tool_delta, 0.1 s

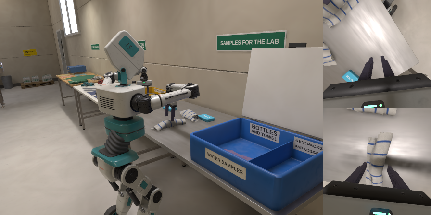R 22 600 1766, -10 97 20, 44 23 -87, 80. L -178 505 2053, 0 100 0, -100 0 -3, 30. Base. Camera 687, -2 28 96, 100 7 0

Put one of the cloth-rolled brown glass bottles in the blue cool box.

R497497521506501502500 L500500500 B500500500
